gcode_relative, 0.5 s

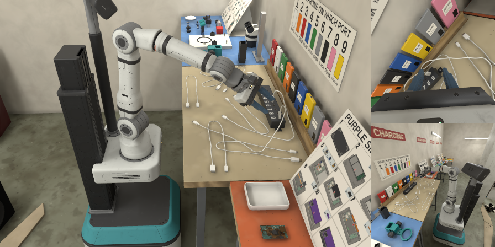R 593 -186 132, 77 -5 -63, -49 -69 -54, 46. Base. Camera 280 -1175 772, 1 81 -59, 100 -2 -1

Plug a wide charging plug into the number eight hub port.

G91 G1 X12.6 Y-40.0 Z3.9 A23.6 B1.8 C-22.3 S45.7
